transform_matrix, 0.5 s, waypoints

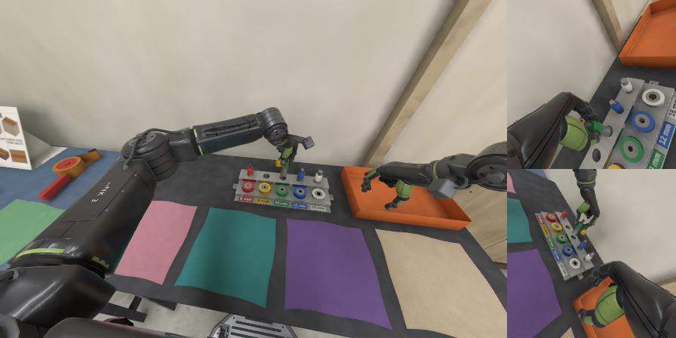R 441 -287 1018, 0 0 -100, 84 55 0, 52, tips 15 13 125, 24 80 126, 6 81 126, -10 40 66, -21 39 59. L 591 -39 978, -1 2 -100, -87 50 2, 17, tips 15 -29 125, 23 -60 126, 6 -63 125, -10 -43 55, -22 -42 50. Base. Head 9 43. Camera 105 9 1395, 72 11 -69, 15 -99 0
right matrix: -0.546 0.838 0.005 0.441 0.838 0.546 -0.004 -0.287 -0.006 0.002 -1.000 1.018; gripper: 0.052; thumb: 0.015 0.013 0.125; index: 0.024 0.080 0.126; middle: 0.006 0.081 0.126; ring: -0.010 0.040 0.066; little: -0.021 0.039 0.059
left matrix: -0.497 -0.868 -0.013 0.591 -0.868 0.497 0.017 -0.039 -0.008 0.020 -1.000 0.978; gripper: 0.017; thumb: 0.015 -0.029 0.125; index: 0.023 -0.060 0.126; middle: 0.006 -0.063 0.125; ring: -0.010 -0.043 0.055; little: -0.022 -0.042 0.050
base: 0.000 0.000 0.000
head: 0.150 0.758

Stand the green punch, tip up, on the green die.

right matrix: -0.546 0.838 0.005 0.441 0.838 0.546 -0.005 -0.286 -0.007 0.002 -1.000 1.018; middle: 0.006 0.080 0.126; ring: -0.010 0.041 0.065; little: -0.022 0.039 0.059
left matrix: -0.494 -0.869 -0.006 0.600 -0.869 0.494 0.014 -0.040 -0.009 0.012 -1.000 0.958; gripper: 0.002; thumb: 0.017 -0.051 0.118; index: 0.022 -0.048 0.122; middle: 0.006 -0.052 0.121; ring: -0.011 -0.043 0.055; little: -0.022 -0.041 0.050
